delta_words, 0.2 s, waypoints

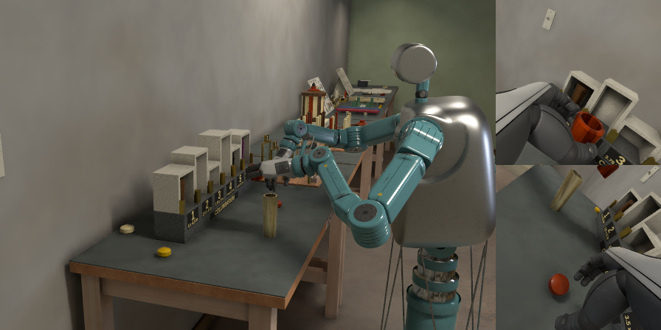R 124 547 1853, 0 100 3, -68 3 -74, 60, tips 15 9 124, 21 84 126, 4 85 125. L 32 417 1558, -50 38 78, 84 0 54, 38, tips 15 -20 124, 21 -74 126, 4 -71 125. Base. Camera 612, 0 25 97, 100 -1 0

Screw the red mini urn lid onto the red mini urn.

R left 4 down 5 near 10 ccw 10 open 1t500500500i500500500m500500500 L left 6 up 4 near 16 ccw 2 close 15t501489499i500508499m500503499 B500500500
